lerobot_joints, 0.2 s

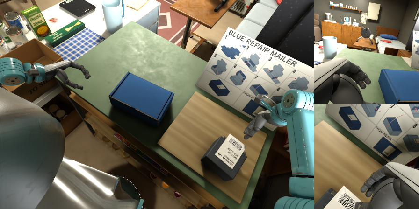R joints 64 67 -52 79 75 -93 31, 451 -475 137, -51 22 -83, 76 -33 -56, 22, tips 15 28 124, 21 65 126, 4 65 126. L joints 18 69 -33 127 52 -29 75, 437 187 139, 7 -76 -64, -100 -9 0, 43, tips 15 -18 124, 21 -75 125, 4 -76 125. Torso joints 335. Base. Camera 110 -182 720, 50 9 -86, 32 -94 9
{"right_j1.pos": 64.2, "right_j2.pos": 66.6, "right_j3.pos": -51.6, "right_j4.pos": 79.5, "right_j5.pos": 74.9, "right_j6.pos": -93.4, "right_j7.pos": 31.4, "right_grip.pos": 23, "right_thumb_x.pos": 15.4, "right_thumb_y.pos": 28.4, "right_thumb_z.pos": 124.2, "right_index_x.pos": 21.2, "right_index_y.pos": 65.0, "right_index_z.pos": 125.5, "right_middle_x.pos": 4.4, "right_middle_y.pos": 65.5, "right_middle_z.pos": 125.7, "left_j1.pos": 17.7, "left_j2.pos": 69.3, "left_j3.pos": -32.5, "left_j4.pos": 127.1, "left_j5.pos": 51.7, "left_j6.pos": -28.8, "left_j7.pos": 75.1, "left_grip.pos": 44, "left_thumb_x.pos": 15.3, "left_thumb_y.pos": -18.0, "left_thumb_z.pos": 123.8, "left_index_x.pos": 20.8, "left_index_y.pos": -75.3, "left_index_z.pos": 125.2, "left_middle_x.pos": 4.0, "left_middle_y.pos": -75.9, "left_middle_z.pos": 125.3, "t1.pos": 334.5, "forward.pos": 0.0, "left.pos": 0.0, "turn_left.pos": 0.0}

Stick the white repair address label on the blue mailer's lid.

{"right_j1.pos": 64.1, "right_j2.pos": 66.8, "right_j3.pos": -51.6, "right_j4.pos": 79.6, "right_j5.pos": 74.9, "right_j6.pos": -93.3, "right_j7.pos": 31.4, "right_grip.pos": 23, "right_thumb_x.pos": 15.0, "right_thumb_y.pos": 27.9, "right_thumb_z.pos": 125.1, "right_index_x.pos": 21.2, "right_index_y.pos": 65.6, "right_index_z.pos": 125.5, "right_middle_x.pos": 4.4, "right_middle_y.pos": 65.4, "right_middle_z.pos": 125.8, "left_j1.pos": 17.7, "left_j2.pos": 69.3, "left_j3.pos": -32.6, "left_j4.pos": 127.1, "left_j5.pos": 51.7, "left_j6.pos": -28.7, "left_j7.pos": 75.1, "left_grip.pos": 45, "left_thumb_x.pos": 15.4, "left_thumb_y.pos": -18.6, "left_thumb_z.pos": 124.0, "left_index_x.pos": 20.7, "left_index_y.pos": -75.5, "left_index_z.pos": 125.2, "left_middle_x.pos": 4.0, "left_middle_y.pos": -75.7, "left_middle_z.pos": 124.9, "t1.pos": 334.5, "forward.pos": 0.8, "left.pos": -0.9, "turn_left.pos": 0.4}
